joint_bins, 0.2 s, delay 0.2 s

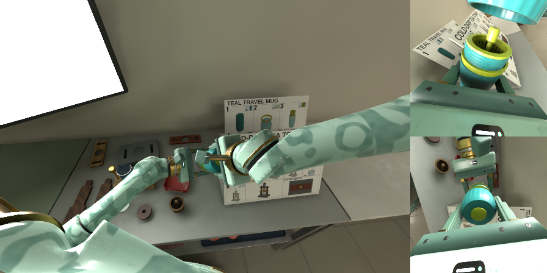R joints 111 7 -116 120 65 -53 -161, 372 99 293, 37 49 -79, 65 47 60, 68. L joints -7 27 -11 118 81 -41 107, 429 138 200, 66 -70 -25, -69 -45 -57, 67. Torso joints 430. Base. Head 22 46. Camera 113 30 668, 65 26 -72, 37 -93 0

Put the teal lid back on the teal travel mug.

126 126 127 125 127 129 127 129 128 128 128 128 128 128 128 130 128 128 128 128 128 128
